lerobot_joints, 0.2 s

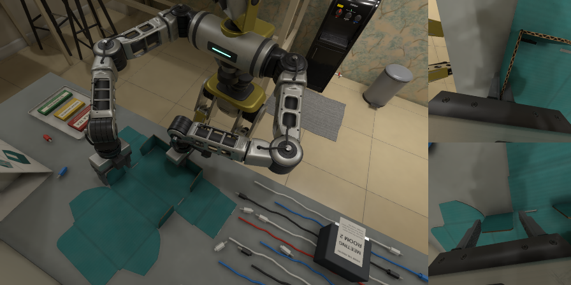R joints 85 15 -92 63 81 -80 -40, 575 -81 891, 14 -1 -99, -99 2 -14, 80. L joints 79 27 -89 103 82 -88 -16, 401 67 872, -3 0 -100, 100 -2 -3, 3. Torso joints 389. Base. Camera 684 328 1579, -49 -26 -83, -57 82 8
{"right_j1.pos": 85.5, "right_j2.pos": 15.1, "right_j3.pos": -91.8, "right_j4.pos": 63.0, "right_j5.pos": 81.3, "right_j6.pos": -80.4, "right_j7.pos": -39.9, "right_grip.pos": 73, "left_j1.pos": 79.3, "left_j2.pos": 27.3, "left_j3.pos": -89.3, "left_j4.pos": 102.8, "left_j5.pos": 81.6, "left_j6.pos": -88.4, "left_j7.pos": -15.8, "left_grip.pos": 2, "t1.pos": 389.3, "forward.pos": 0.0, "left.pos": 0.0, "turn_left.pos": 0.0}

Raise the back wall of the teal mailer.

{"right_j1.pos": 85.5, "right_j2.pos": 15.6, "right_j3.pos": -91.7, "right_j4.pos": 64.2, "right_j5.pos": 81.4, "right_j6.pos": -80.7, "right_j7.pos": -39.2, "right_grip.pos": 73, "left_j1.pos": 77.9, "left_j2.pos": 26.6, "left_j3.pos": -90.7, "left_j4.pos": 101.3, "left_j5.pos": 80.3, "left_j6.pos": -87.2, "left_j7.pos": -16.5, "left_grip.pos": 0, "t1.pos": 387.9, "forward.pos": 0.0, "left.pos": 0.0, "turn_left.pos": 0.0}
